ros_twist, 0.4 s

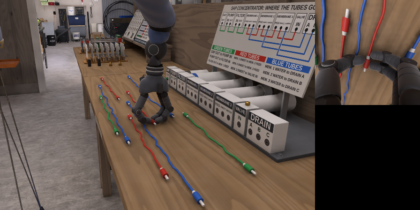R 570 -482 3, -8 0 -100, 100 -4 -8, 11, tips 0 -18 159, 15 16 160, -15 15 160. Base. Camera 63 -1278 391, 53 79 -32, 83 -56 0

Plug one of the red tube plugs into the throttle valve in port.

twist: {linear: {x: 0.000, y: 0.000, z: 0.000}, angular: {x: 0.00, y: 0.00, z: 0.00}}
gripper: {position: 0.009}
thumb: {thumb_x: 0.000, thumb_y: -0.007, thumb_z: -0.001}
index: {index_x: 0.000, index_y: -0.012, index_z: 0.000}
middle: {middle_x: 0.000, middle_y: 0.006, middle_z: 0.001}
cmd_vel: {linear: {x: 0.000, y: 0.000}, angular: {z: 0.000}}
